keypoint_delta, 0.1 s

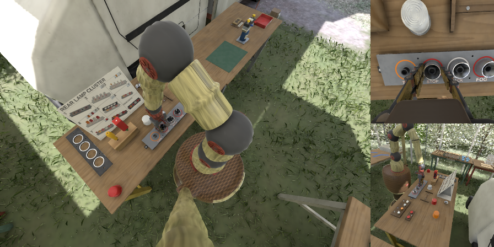R -156 851 338, 1 100 0, 64 0 77, 48. Base. Camera 895, 0 92 39, 100 0 0

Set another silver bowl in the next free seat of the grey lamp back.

R500501500492501491507501510 B500500500
